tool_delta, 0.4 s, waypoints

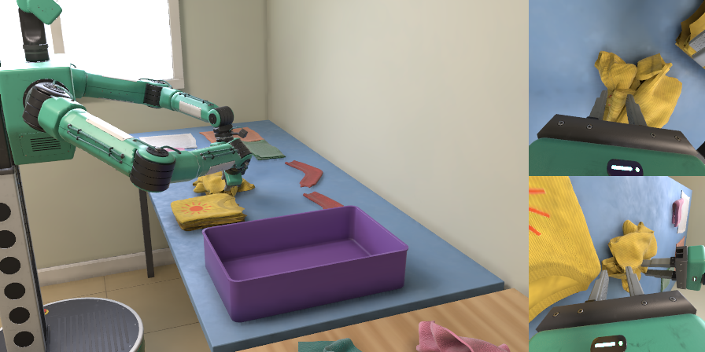R -142 667 1775, -24 71 67, -23 -71 67, 32. L -136 684 1922, 13 98 -15, -73 -1 -69, 35. Base. Camera 740, -1 34 94, 100 2 0

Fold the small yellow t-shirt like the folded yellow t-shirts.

R500500500 L500502500500500500494 B500500500
